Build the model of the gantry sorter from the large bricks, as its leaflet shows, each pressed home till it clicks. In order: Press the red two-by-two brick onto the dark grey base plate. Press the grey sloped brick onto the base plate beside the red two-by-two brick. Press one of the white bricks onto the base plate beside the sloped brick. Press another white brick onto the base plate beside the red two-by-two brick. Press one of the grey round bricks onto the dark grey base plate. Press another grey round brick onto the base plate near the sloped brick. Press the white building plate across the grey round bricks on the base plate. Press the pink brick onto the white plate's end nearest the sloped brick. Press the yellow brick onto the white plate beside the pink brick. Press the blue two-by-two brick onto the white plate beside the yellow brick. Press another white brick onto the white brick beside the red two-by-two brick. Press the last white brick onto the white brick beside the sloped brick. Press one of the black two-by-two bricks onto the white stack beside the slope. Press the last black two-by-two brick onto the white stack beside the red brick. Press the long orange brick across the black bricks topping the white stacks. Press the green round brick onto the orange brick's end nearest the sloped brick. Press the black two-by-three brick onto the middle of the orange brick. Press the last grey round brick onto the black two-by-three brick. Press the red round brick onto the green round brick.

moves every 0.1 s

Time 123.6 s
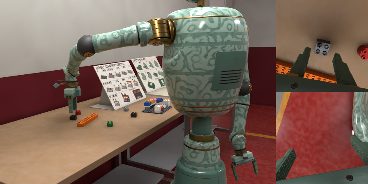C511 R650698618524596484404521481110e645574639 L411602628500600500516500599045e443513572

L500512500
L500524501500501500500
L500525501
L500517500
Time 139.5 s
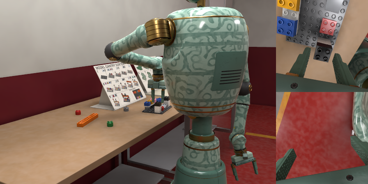C511 R650698618524596484404521481110e645574640 L529596656500600500592500461045e468521623

L480488492499479500500
L473494488499473500500
L469497487500470500500
L468499486500468500500
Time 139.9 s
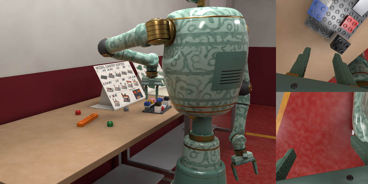C511 R650698618524596484404521481110e645574640 L518592652500600500600500498045e459516615

L468500486500468500500
L467500486500468501500
L467500486500468501500
L467501486499468500500
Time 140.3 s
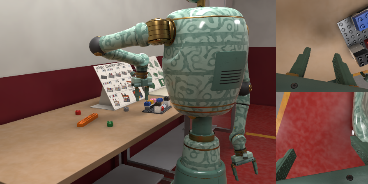C511 R650698618524596484404521481110e645574640 L504592646500600500589500545045e451514602

L467501485499468500500
L467500485500468500500
L468500486500468501500
L468500486500468501500
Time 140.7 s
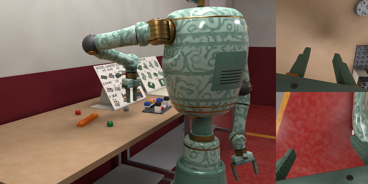C511 R650698618524596484404521481110e645574640 L489592640500600500558500582045e445512588

L467500486500468500500
L467500486500468500500
L467501486499468500500
L467501486499468501500
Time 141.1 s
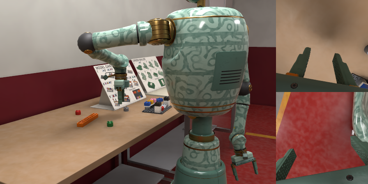C511 R650698618524596484404521481110e645574640 L477593635501600500519499598045e443510575

L467500486500468501500
L467500486500468501500
L467500486500468500500
L467500486500468500500
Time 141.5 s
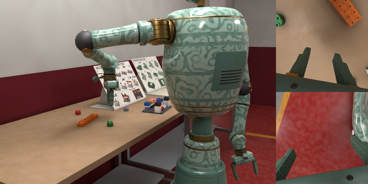C511 R650698618524596484404521481110e645574640 L462593629500600500470500596045e443508565

L468500486500468500500
L468500486499468501500
L468500487499468501500
L468500487500469501500
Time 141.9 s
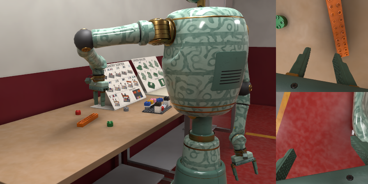C511 R650698618524596484404521481110e645574640 L446593623500600500425500566045e443507557

L470500487500471500500
L473500488500474500500e501495493
L478500490500478500500
L487500495500487501500
